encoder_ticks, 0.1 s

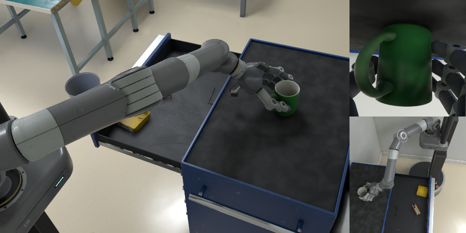R joints -43 78 48 58 -138 73 -6, 594 703 166, 80 21 -56, -26 97 0, 70, tips 0 -51 176, 30 40 178, 0 42 178, -30 37 178. Torso joints 885. Camera 726 -226 1062, -35 58 -73, 90 43 -9
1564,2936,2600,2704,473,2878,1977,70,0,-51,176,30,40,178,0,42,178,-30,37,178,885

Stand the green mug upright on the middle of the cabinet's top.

1563,2939,2597,2707,470,2875,1980,56,0,-20,170,30,22,175,0,25,175,-30,21,175,885
